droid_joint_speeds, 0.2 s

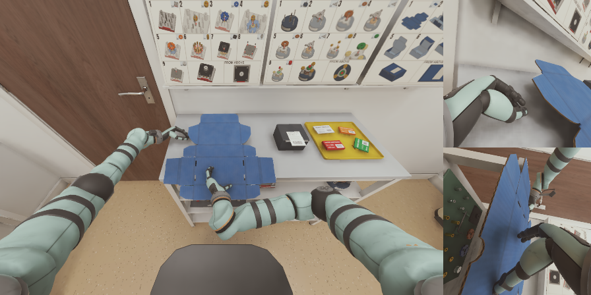R joints 49 22 -88 110 4 -110 73, 412 6 12, 74 -38 -55, 58 77 25, 81, tips 11 -11 103, 18 89 104, 3 90 105. L joints 50 30 -26 36 140 -65 -1, 625 174 29, -15 -90 -41, -99 16 0, 2, tips 13 -32 104, 18 -47 105, 3 -47 105. Torso joints 284. Base. Head 0 45. Camera 118 1 548, 65 0 -76, 0 -100 0

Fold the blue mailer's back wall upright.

[0.00, 0.00, 0.00, 0.00, 0.00, 0.00, 0.00, 0.00, 0.000, 0.000, 0.000, 0.000, 0.000, 0.000, 0.000, 0.000, 0.000, -0.04, -0.09, -0.08, 0.25, -0.20, 0.30, 0.09, 0.97, 0.000, 0.000, 0.000, 0.000, 0.000, 0.000, 0.000, 0.000, 0.000, 0.000, 0.000, 0.000, 0.00, 0.00, 0.00]
